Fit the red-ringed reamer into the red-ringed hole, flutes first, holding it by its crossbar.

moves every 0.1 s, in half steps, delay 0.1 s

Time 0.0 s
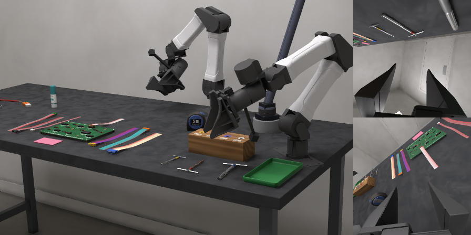C515 R471619824459551425436543564075 L518619663411541479521495402075

hold
L492498499501498492500
L479496495504494478500
L464494491507484461500
L454494491511470450500
L451506490516452450500
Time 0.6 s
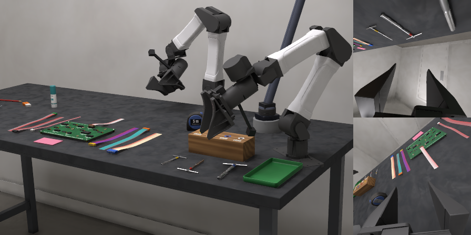C515 R471619824459551425436543564075 L514619662420554476525494403075

L453522492521436453500
L458536493525426463500
L464546494525422473500
L469550495522426482500
L474548494516432488500
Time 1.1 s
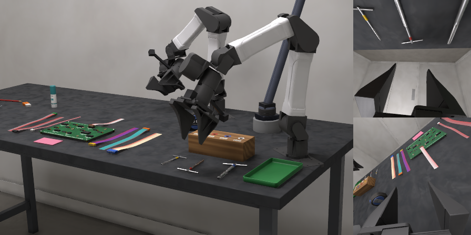C515 R471619824459551425436543564075 L505624660455578457566497425075

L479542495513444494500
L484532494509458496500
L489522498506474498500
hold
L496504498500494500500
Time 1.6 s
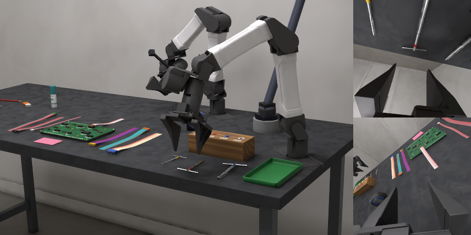C515 R471619824459551425436543564075 L502632660473584452587500451075

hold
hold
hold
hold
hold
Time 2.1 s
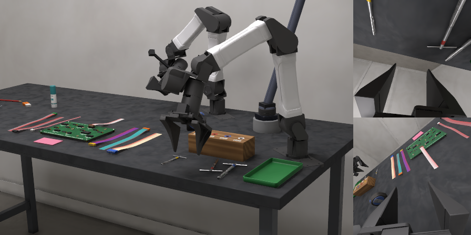C515 R471619824459551425436543564075 L502632660474584452588500452075

L517494507512494496500
L540490516525490494500
L561502528536488489500
L568516530540486487500
L564536531538488485500
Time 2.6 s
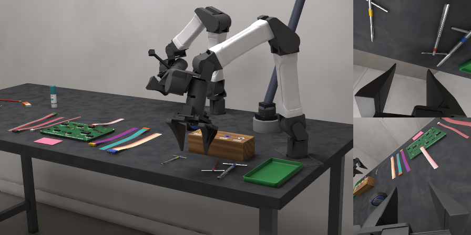C515 R471619824459551425436543564075 L508633662481591464590502456075

L554548528536488482500
L537546518528490488500
L519544509519494492500
L512538504511496495500
L508530501
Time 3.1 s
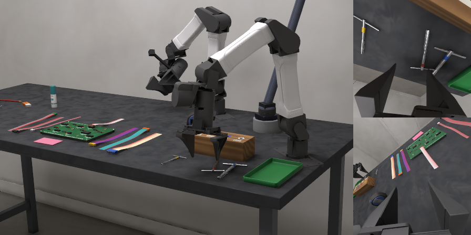C515 R471619824459551425436543564075 L516641666489598482592503462075

hold
hold
L504510502
hold
hold
L501516502
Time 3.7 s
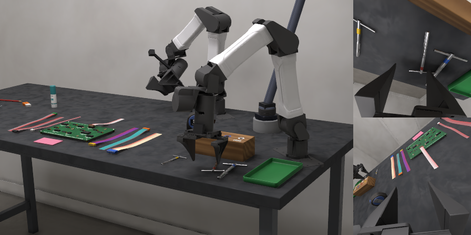C515 R471619824459551425436543564075 L516643666490598483593503462075

L499524506500500497500
L496530505
L492528503499500498500
L483518504
L477510506
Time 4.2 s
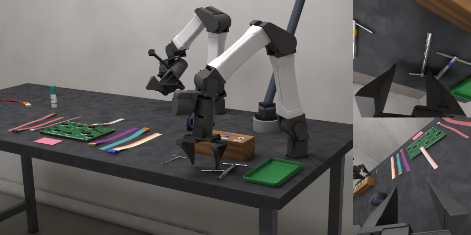C515 R471619824459551425436543564075 L515646667491598482593502462075

L473504507
L471500504498500501500
L472498502
L481494501
L488480496498498504500
